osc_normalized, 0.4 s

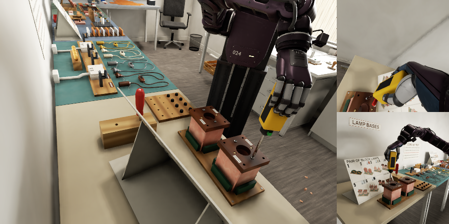R 591 128 302, 1 -3 -100, 94 34 0, 36, tips 12 15 104, 18 64 106, 4 64 106, -11 64 101, -23 60 92. Base. Camera 1044 30 519, -77 -29 -57, -41 90 10

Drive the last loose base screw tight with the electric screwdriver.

[0.003, 0.004, -0.008, 0.000, 0.000, 0.000, 0.47, 0.000, 0.000, 0.000, 0.000, 0.000, 0.000, 0.000, 0.000, 0.000, 0.000, 0.000, 0.000, 0.000, 0.000, 0.000, 0.000, 0.000, 0.000]
